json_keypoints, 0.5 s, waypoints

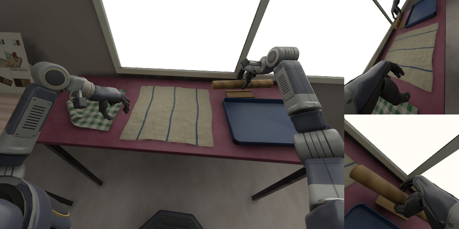R 734 -264 862, 7 1 -100, 99 16 7, 37, tips 15 21 124, 24 73 125, 6 74 124, -10 42 57, -22 42 51. L 460 269 872, 0 0 -100, -71 71 1, 50, tips 15 -14 124, 24 -79 125, 6 -79 125, -10 -40 67, -21 -39 60. Base. Camera 113 10 1285, 66 8 -75, 12 -99 0
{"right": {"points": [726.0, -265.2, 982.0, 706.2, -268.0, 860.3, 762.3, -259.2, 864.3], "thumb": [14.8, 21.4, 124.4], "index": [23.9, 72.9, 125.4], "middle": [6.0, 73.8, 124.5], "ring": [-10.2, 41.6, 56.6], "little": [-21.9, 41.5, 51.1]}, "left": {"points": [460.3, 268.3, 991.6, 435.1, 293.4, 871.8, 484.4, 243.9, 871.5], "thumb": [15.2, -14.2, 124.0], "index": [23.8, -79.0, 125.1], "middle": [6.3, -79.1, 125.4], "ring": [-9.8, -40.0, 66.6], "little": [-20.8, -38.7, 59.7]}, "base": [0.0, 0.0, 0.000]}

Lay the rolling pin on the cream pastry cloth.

{"right": {"points": [723.6, -264.4, 984.9, 711.4, -266.2, 863.7, 753.0, -259.6, 866.7], "thumb": [16.1, 38.0, 120.3], "index": [22.8, 62.5, 123.4], "middle": [5.8, 68.0, 122.8], "ring": [-10.1, 42.3, 56.0], "little": [-21.2, 40.8, 51.6]}, "left": {"points": [457.5, 268.7, 993.0, 432.5, 293.8, 873.2, 482.1, 244.4, 872.9], "thumb": [15.3, -14.1, 124.0], "middle": [6.1, -78.4, 124.9], "ring": [-9.7, -40.1, 65.8], "little": [-21.0, -39.0, 59.7]}, "base": [-41.1, 26.0, 0.002]}
